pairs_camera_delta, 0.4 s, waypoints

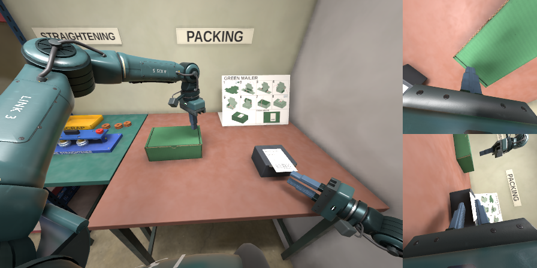R 302 146 440, -62 -39 69, -5 -85 -53, 24. L -31 -33 565, 7 83 56, -61 -41 68, 0. Base. Camera 451, 0 -81 -59

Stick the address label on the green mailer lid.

R: position x=+0 y=+0 z=+0 rotation rx=+0.0 ry=+0.1 rz=-0.1 | L: position x=-65 y=-40 z=+40 rotation rx=+3.1 ry=-21.3 rz=-15.6 grip=+1 | base forward=+0 left=+0 turn_left=+0.0
